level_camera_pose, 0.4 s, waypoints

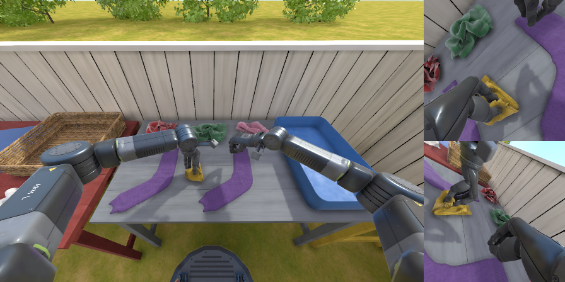R 103 519 443, -19 97 15, -76 -24 60, 0, tips 14 43 123, 22 51 126, 4 50 125, -13 51 122, -27 53 110. L -78 567 366, -3 90 -44, -6 -44 -90, 3, tips 15 -33 126, 21 -52 126, 7 -51 127, -12 -48 122, -27 -49 109. Base. Head 0 43. Camera 1385, 0 71 70, 100 0 0
R526630361481597515424476560000t500500500i500500500m500500500r500500500l500500500 L480642342497590456494456410003t500500500i500500500m500500500r500500500l500500500 B500500500 E500500

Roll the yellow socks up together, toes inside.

Rt501502500i500498500m499499500 L481643341499597474498474403000t505461481i498521490m498515492
